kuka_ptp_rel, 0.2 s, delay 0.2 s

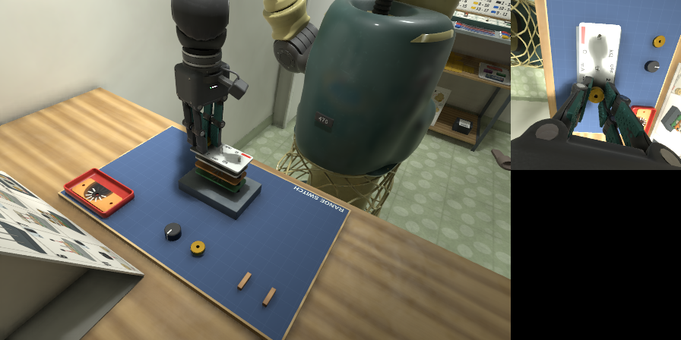R joints 155 16 35 114 -32 -57 139, 609 -43 937, 0 1 -100, 100 -2 0, 22. Torso joints 409. Camera 927 346 1291, -59 -47 -65, -68 73 10

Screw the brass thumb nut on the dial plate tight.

PTP_REL {A1 -0.03, A2 0.09, A3 -0.04, A4 0.00, A5 0.26, A6 0.11, A7 0.24}
GRIP(37.0)
